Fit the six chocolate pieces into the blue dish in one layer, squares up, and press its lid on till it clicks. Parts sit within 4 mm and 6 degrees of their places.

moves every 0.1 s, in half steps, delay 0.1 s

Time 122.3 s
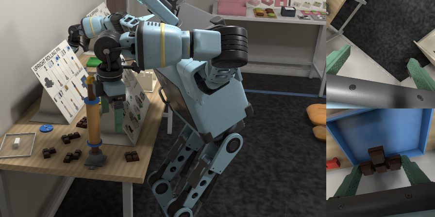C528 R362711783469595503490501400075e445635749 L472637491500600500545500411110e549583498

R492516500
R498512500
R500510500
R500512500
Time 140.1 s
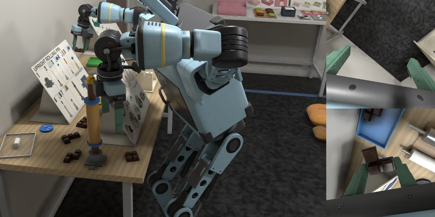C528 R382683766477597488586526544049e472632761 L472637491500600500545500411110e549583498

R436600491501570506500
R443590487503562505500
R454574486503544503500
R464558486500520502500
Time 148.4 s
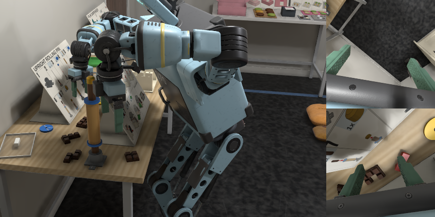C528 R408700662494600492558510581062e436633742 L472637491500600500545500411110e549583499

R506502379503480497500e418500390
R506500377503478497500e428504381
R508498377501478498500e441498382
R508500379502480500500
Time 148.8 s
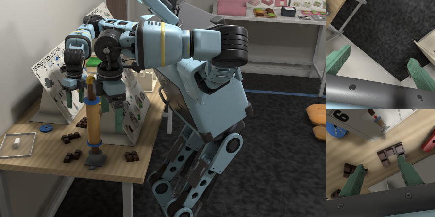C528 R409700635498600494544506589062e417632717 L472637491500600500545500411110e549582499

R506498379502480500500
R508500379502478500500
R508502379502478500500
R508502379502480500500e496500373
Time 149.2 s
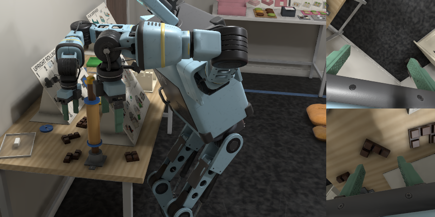C528 R410700608499600496529504595062e408633690 L472637491500600500545500411110e549583499

R506508379504480499500
R505518384504480499500
R506532398502482500500
R505540419500484500500
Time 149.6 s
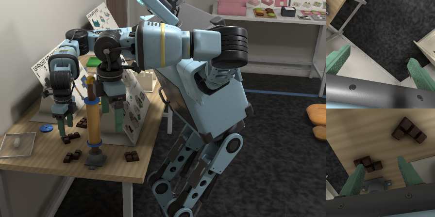C528 R412703582501600500515500599062e410635662 L472637491500600500545500411110e549583499

R501544442500488500500
R499540463500492502500
R499530480
R500520490
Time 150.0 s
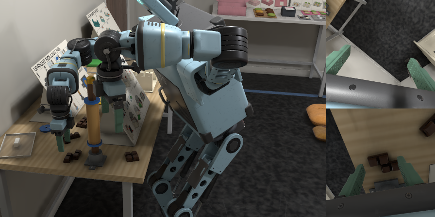C528 R412712570500600501507499600062e415641646 L472637491500600500545500411110e549583499

hold
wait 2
R500500500
R500502500
R506508499
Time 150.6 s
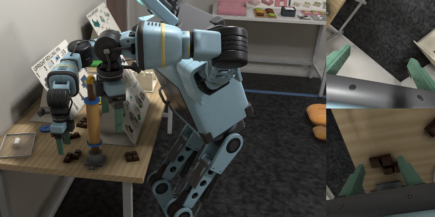C528 R412713570500600500507500600062e416642645 L472637491500600500545500411110e549583498

R510516498
R514522497500498500500
R512526497
R508528498
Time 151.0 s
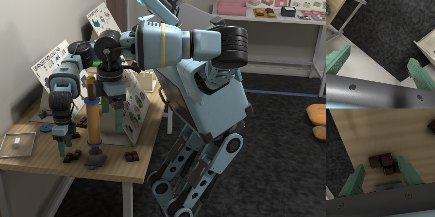C528 R414716569500600500506500600062e416644644 L472637491500600500545500411110e549583499

R504526499
R502522500
R500518498
R500512498
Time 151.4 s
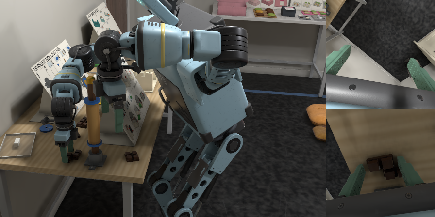C528 R415722569500600500506500600062e417647643 L472637491500600500545500411110e549583499

R500506500
hold
hold
hold
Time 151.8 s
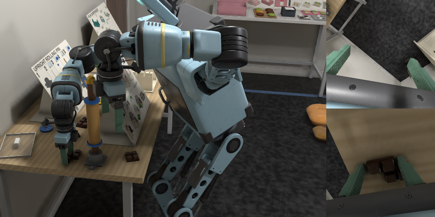C528 R415724569500600500506500600062e418648643 L472637491500600500545500411110e549583498

R500500500500500500479
hold
hold
hold
R500488500
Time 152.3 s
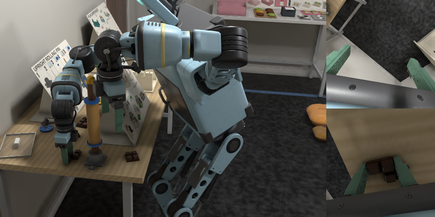C528 R415724569500600500506500600050e418648643 L472637491500600500545500411110e549583499

R500468500
R498444507
R492422518
R480412538
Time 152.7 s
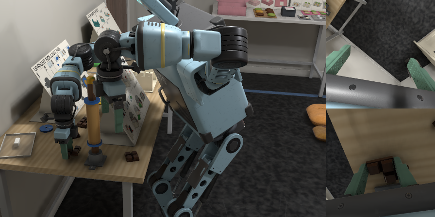C528 R415717569500600500506500600049e416644645 L472637491500600500545500411110e549583499

R469414561e471444567
R460426584500500498500
R455444597
R455458605
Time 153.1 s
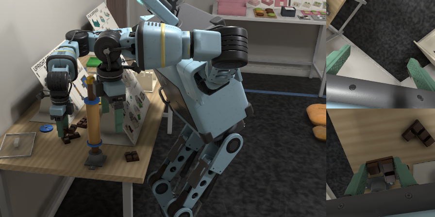C528 R409699582500600499506501600049e410633659 L472637491500600500545500411110e549583498

R461460610
R469458612
R476456613
R480458614e513478608
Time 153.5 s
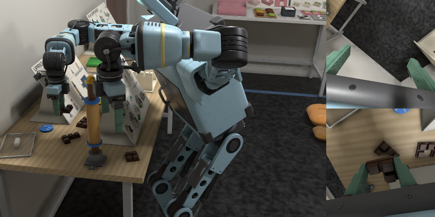C528 R400690606500600499506501600049e408629683 L472637491500600500545500411110e549583498

R485460617e523480612
R491464617e532482609
R498470620e541490610
R504478620502498500500
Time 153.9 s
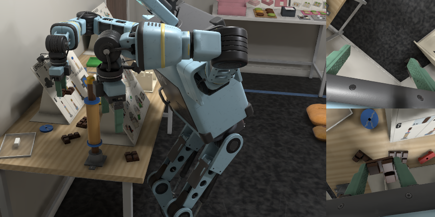C528 R397681631500600500506500600049e413625707 L472637491500600500545500411110e549583498

R511490623504492499500
R513486622504484499500
R520494625506478499500
R521498624508474500500
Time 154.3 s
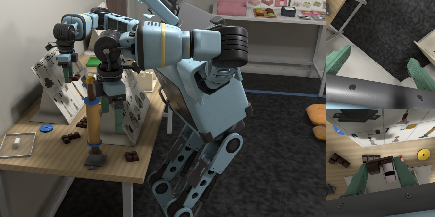C528 R399677658500600501500499600049e425626730 L472637491500600500545500411110e549583498

R521500622508472500500
R521502622508472500500
R521502622508472500500
R521500622506472501500
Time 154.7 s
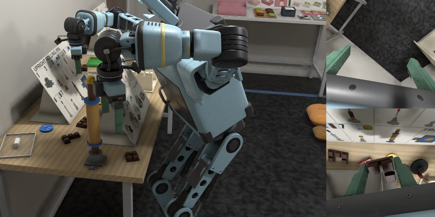C528 R404677685499600506479493598049e444629748 L472637491500600500545500411110e549583498

R521500622507470502500e603526552
R521500622507470502500e602530541
R521500622507472502500e600526532
R521500621507472502500e600512523
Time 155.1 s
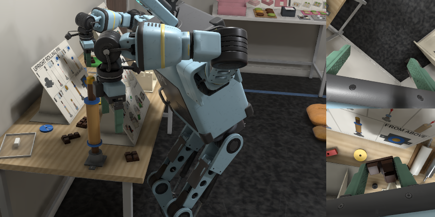C528 R409677712495599511459488590049e466635759 L472637491500600500545500411110e549584498

R521502621507472504500e598500516
R519500621507472504500e591500509
R521498622505470505500e585508502
R521498622505470505500e576508498
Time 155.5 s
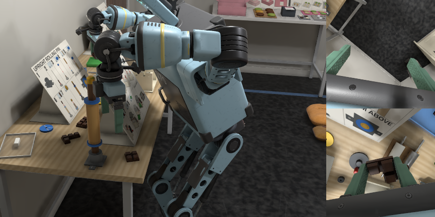C528 R413677739490598514441483579049e488636763 L472637491500600500545500411110e549583498

R521500621505472505500e567504496
R516500609505474505500e548506495
R513500589505478505500
R510500557503486503500
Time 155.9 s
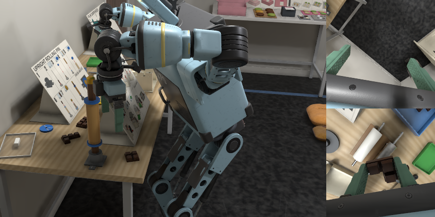C528 R417677765483597515427478564049e502638762 L472637491500600500545500411110e549583498

R504498524
R501500504
hold
hold
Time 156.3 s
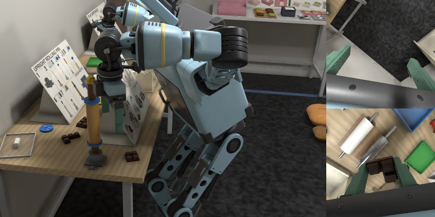C528 R419677773481597515423476559049e505638762 L472637491500600500545500411110e549583499

hold
hold
B495497506
B486492516
B476486527
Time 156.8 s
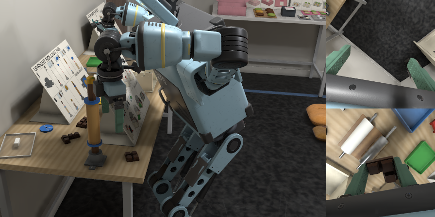C528 R418677772481597515423476559049e505638762 L473637490500600500545500411110e550583499

B468480537
B460475547
B454471554
B450468560
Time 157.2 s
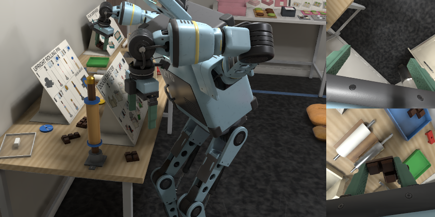C528 R412677773480597513417476550049e499638772 L496637498500600500555500416110e572583515

B447465564
B445464565
B445464565
B447466563
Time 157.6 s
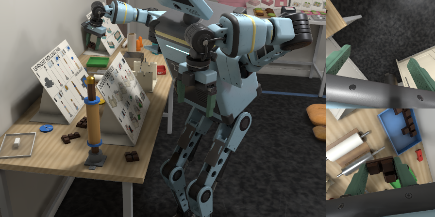C528 R400677771477597509409476533049e485638787 L535637518500600500570500428110e606583549

B451468559
B456472552
B462476545
B470481536
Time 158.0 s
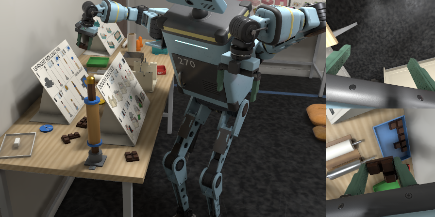C528 R389677768476597505404476516049e470638798 L568637544500600500581500442110e632583587

B478487526
B487493515
hold
hold
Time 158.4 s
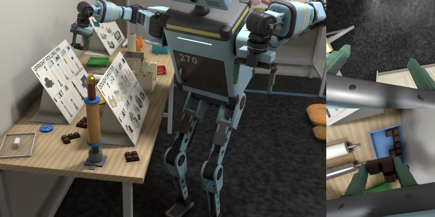C528 R384677766476597502403476508049e463638803 L581637558500600499586500449110e642583606

hold
hold
hold
hold
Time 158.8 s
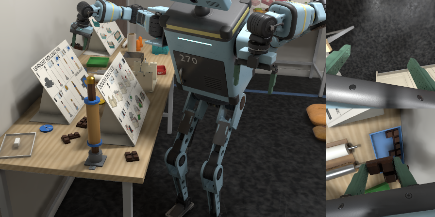C528 R384677765476597503403476508049e463638803 L581637557500600500586500449110e642583605

hold
hold
R493512514
R487528532
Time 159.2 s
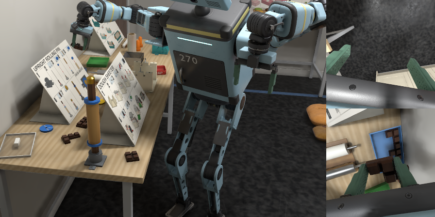C528 R384677766476597503403476508049e463638803 L581637557500600500586500449110e642583605

R479544550
R474556562e509516502
R467570570e504524499
R463578570500498502500e495524495
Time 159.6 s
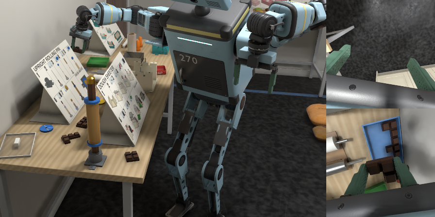C528 R380686776476597503403476508049e464640803 L582637557500600500586500449110e642583605

R464580558e488522493
R468576538e483522488
R475562516500500502500
R482550502
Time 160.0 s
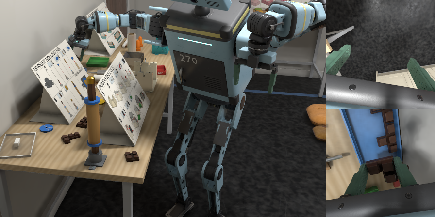C528 R372703788476597502403476507049e461645801 L581637557500600500586500449110e642584605

R487532497
R491518496
R497508497
hold
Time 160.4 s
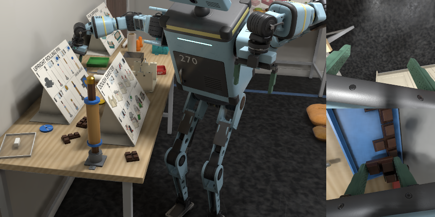C528 R369711788475597502403475507049e458647800 L581637557500600500586500449110e642584605

hold
hold
R500504500
R502510500498502500500
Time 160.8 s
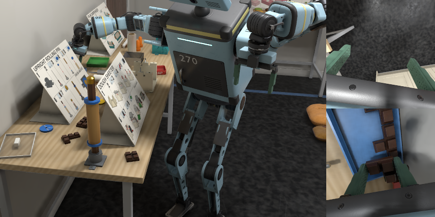C528 R369712788475597502403475507049e458647799 L581637557500600500586500449110e642584605

R502514500498504500500
R502514500e506514499
R502516500500502502500e500514498
R500518500
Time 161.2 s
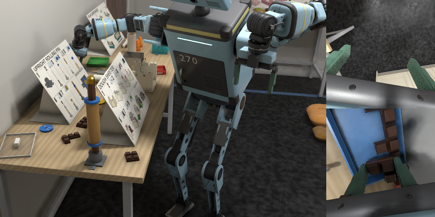C528 R370715788475597502404475509049e459649799 L581637557500600500586500449110e642583605

R500518502
R500516500
R500514500
R500512500
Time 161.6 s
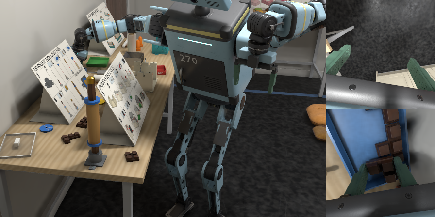C528 R370719788475597502404474509049e458650799 L581637557500600500586500449110e642583605

R500508500
R500504500
hold
hold
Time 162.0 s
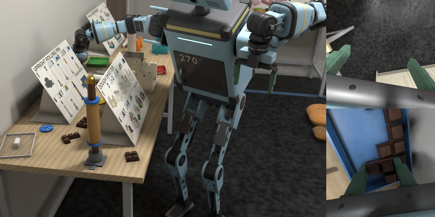C528 R370720788474597502404474509049e458650799 L581637557500600500586500449110e642583605

R500500502500500500510
R500500502500500500506
hold
hold
hold
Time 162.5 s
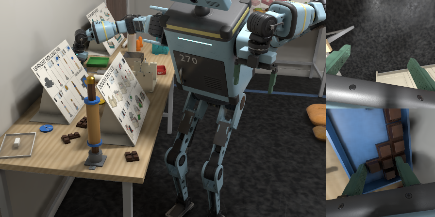C528 R370720788474597502404474509055e458650799 L581637557500600500586500449110e642583605

hold
R498500500
hold
R498500500
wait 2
R502492500
